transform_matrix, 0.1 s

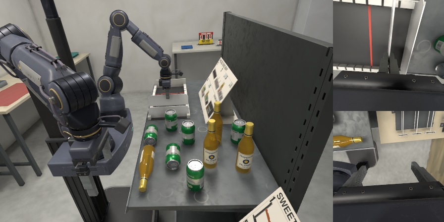R 231 -469 275, 0 0 -100, 0 -100 0, 110. L 371 287 109, 0 0 -100, 0 -100 0, 2. Base. Camera 439 -827 652, -6 86 -50, 100 3 -7
right matrix: 1.000 0.000 -0.002 0.231 0.000 -1.000 0.002 -0.469 -0.002 -0.002 -1.000 0.275; gripper: 0.110
left matrix: 1.000 -0.002 0.002 0.371 -0.002 -1.000 0.001 0.287 0.002 -0.001 -1.000 0.109; gripper: 0.002
base: 0.000 0.000 0.000

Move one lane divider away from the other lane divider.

right matrix: 1.000 0.000 -0.001 0.232 0.000 -1.000 0.001 -0.469 -0.001 -0.001 -1.000 0.275
left matrix: 1.000 0.007 0.013 0.371 0.007 -1.000 0.001 0.336 0.013 -0.001 -1.000 0.112; gripper: 0.000
